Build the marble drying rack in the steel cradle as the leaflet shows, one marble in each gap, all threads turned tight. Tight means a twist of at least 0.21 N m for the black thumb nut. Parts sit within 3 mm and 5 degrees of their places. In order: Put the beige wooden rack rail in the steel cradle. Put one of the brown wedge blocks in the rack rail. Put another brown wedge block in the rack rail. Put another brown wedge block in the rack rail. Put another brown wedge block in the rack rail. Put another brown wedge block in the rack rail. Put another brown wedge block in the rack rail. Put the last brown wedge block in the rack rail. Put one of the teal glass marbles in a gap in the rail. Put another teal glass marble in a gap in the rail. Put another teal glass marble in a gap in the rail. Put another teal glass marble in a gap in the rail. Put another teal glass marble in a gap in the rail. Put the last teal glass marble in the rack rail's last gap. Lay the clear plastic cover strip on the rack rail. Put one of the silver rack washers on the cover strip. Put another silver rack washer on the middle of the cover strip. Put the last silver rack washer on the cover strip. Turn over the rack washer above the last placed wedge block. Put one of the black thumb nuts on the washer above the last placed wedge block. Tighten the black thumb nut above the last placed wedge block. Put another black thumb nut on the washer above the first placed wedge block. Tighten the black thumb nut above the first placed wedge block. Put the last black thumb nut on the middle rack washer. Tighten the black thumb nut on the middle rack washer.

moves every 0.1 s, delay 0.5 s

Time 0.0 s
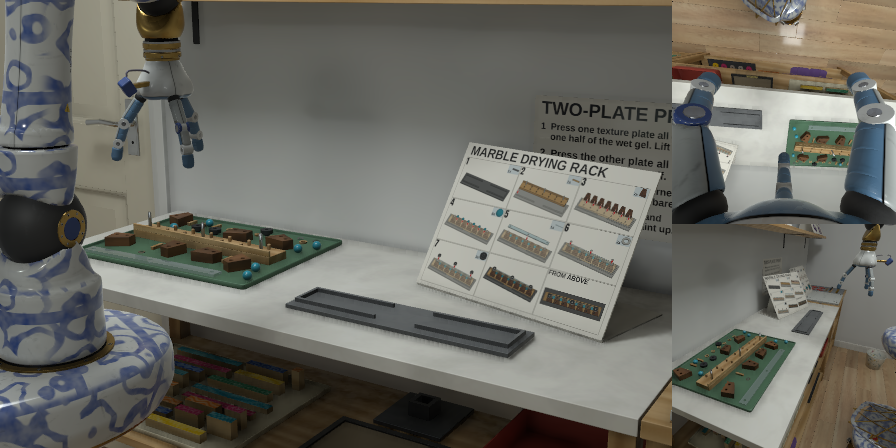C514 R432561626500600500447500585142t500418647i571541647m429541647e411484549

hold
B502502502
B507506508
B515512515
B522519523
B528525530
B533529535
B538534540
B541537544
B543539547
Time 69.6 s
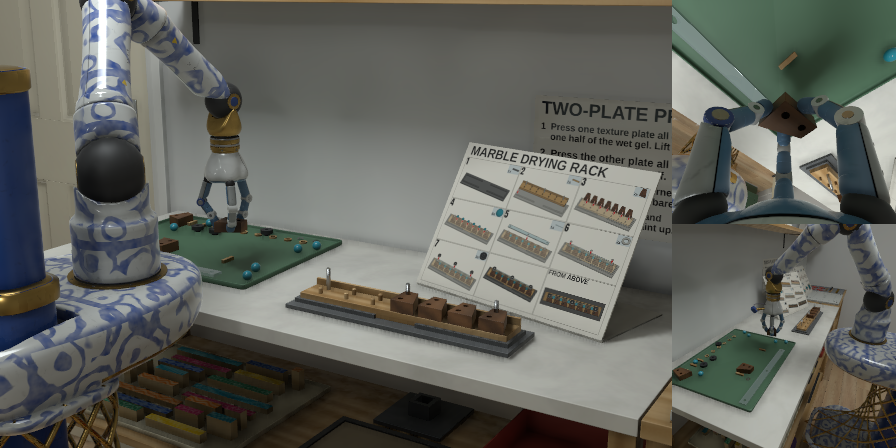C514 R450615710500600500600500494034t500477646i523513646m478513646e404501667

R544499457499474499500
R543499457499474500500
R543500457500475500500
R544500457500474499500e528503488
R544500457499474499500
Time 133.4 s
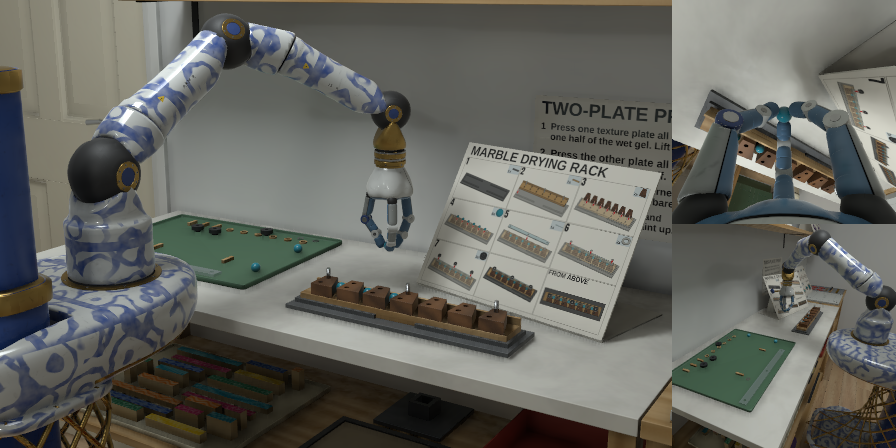C514 R528616678500600500590500457015t500485647i514508647m486508647e454520667

R531499445500499499500
R530499446
R530500447500499499500e525520470
R526500454
R519499465
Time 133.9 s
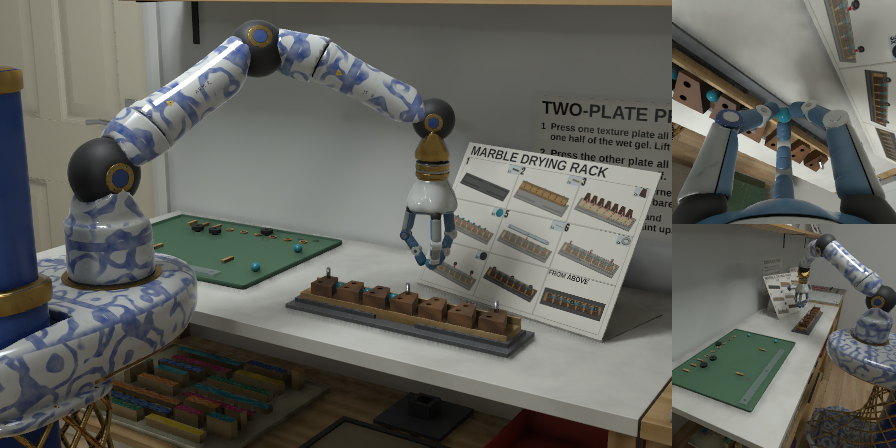C514 R547615645500600500591500459015t500485647i514508647m486508647e469524653

R511499479
R505500492
hold
hold
hold
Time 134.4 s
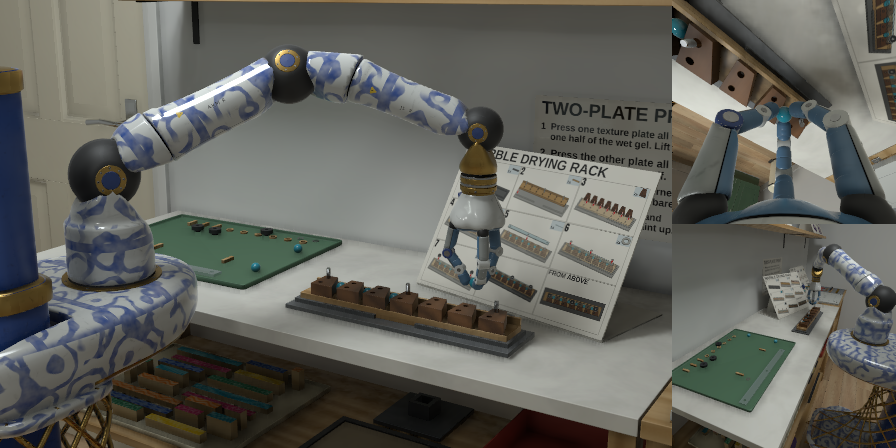C514 R559615622500600500592500460015t500485647i514508647m486508647e482533637

R499509500
R497518500
R498519500
R499514500
R500508500
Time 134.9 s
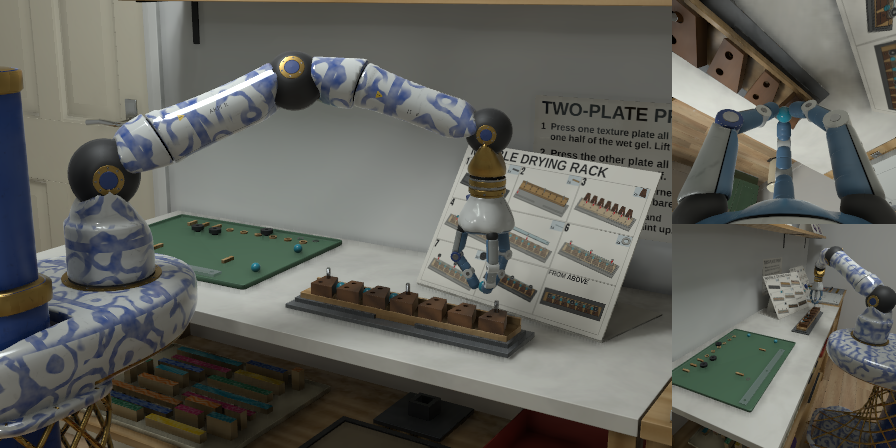C514 R561615620501600499592499460015t500485647i514508647m486508647e482534635

hold
hold
hold
Rt500503499i497498499m503498499
Rt500501500i499500500m501500500
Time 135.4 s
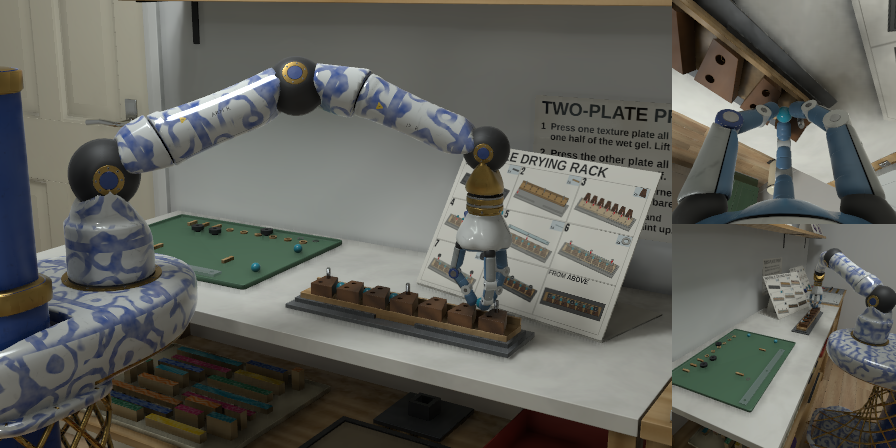C514 R560623620501600499592499460015t500485647i514508647m486508647e483537636

Rt500499500i501500500m499500500
Rt500498500i501501500m499501500
Rt500497499i502501499m498501499
hold
Rm499501500
Rt500499500
hold
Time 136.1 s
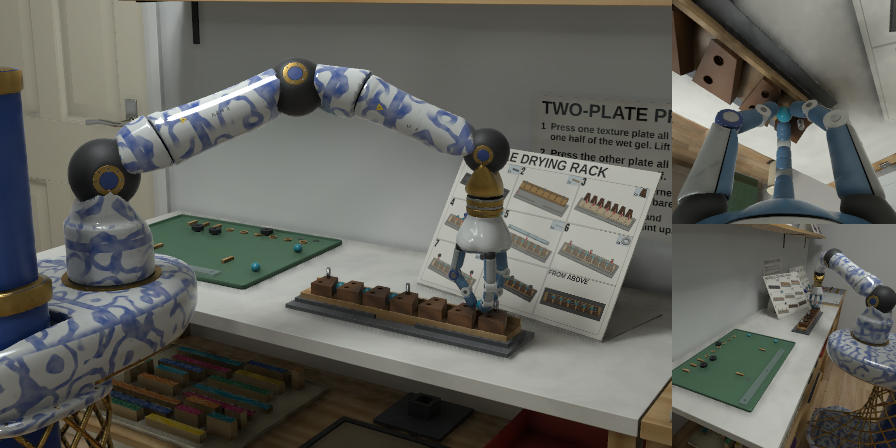C514 R560623620501600499592499460018t500483647i515508647m485508647e483537636

hold
R500493500
R499481501
R491479513
R478488533
